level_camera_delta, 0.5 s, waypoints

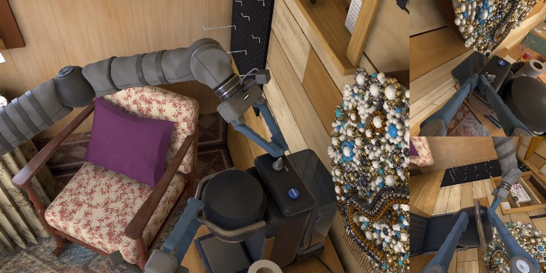R -25 758 447, 42 0 91, 0 -100 0, 49. L 162 715 587, 63 60 -49, -62 2 -78, 0. Camera 1038, 0 75 66, 100 0 0

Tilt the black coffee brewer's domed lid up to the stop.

R500501501500500500452 L497521499501501504500
